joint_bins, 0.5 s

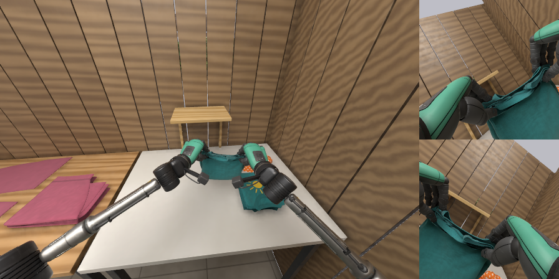R joints 30 29 -40 112 -11 -40 54, 586 -39 1050, 68 29 -67, 66 13 74, 3, tips 14 32 125, 22 50 126, 1 51 128, -13 47 122, -28 49 110. L joints 30 42 -40 115 -9 -37 62, 586 102 1050, 69 -26 -67, -67 12 -74, 1, tips 16 -34 125, 21 -51 126, 3 -49 127, -12 -47 122, -27 -49 109. Torso joints 312. Base. Camera 119 13 1393, 85 13 -51, 15 -99 -1

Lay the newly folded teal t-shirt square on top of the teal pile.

127 128 128 130 127 127 128 0 128 128 128 128 128 128 128 128 128 128 128 128 128 128 128 127 129 129 130 128 128 129 0 128 128 128 128 128 128 128 128 128 128 128 128 128 128 128 128 162 111 107
